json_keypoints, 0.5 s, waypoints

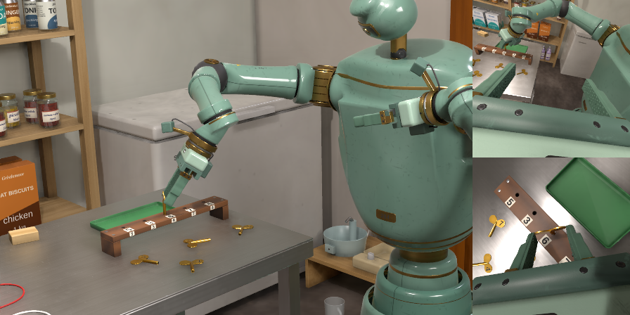R 645 -226 87, 50 -29 -82, -53 -85 -3, 48. L 410 177 284, -1 -97 -25, -100 1 -1, 110. Camera 1624 1138 637, -63 -73 -27, -75 66 -4
{"right": {"points": [585.1, -191.6, 185.0, 663.1, -197.4, 87.7, 626.6, -255.1, 85.9]}, "left": {"points": [410.7, 293.1, 315.0, 344.6, 177.9, 283.9, 474.6, 176.4, 284.9]}}

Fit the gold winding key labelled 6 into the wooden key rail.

{"right": {"points": [589.7, -193.9, 175.9, 659.9, -203.1, 75.1, 630.5, -249.5, 73.8]}, "left": {"points": [410.6, 293.1, 315.0, 344.5, 177.9, 283.9, 474.5, 176.4, 285.0]}}
